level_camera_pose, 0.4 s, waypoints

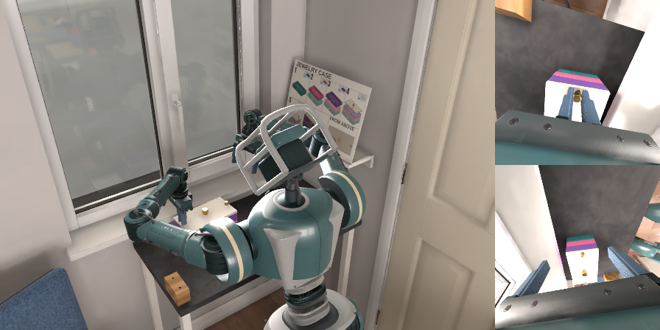R -37 976 1597, -20 96 -19, 69 0 -73, 110. L -279 1095 1391, -1 100 0, -57 0 82, 15. Base. Camera 1240, -1 52 85, 100 2 0
R491744649480596481569500427110 L430774598499600500443500582015 B500500500

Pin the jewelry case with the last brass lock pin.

L430775598499600500443500582000
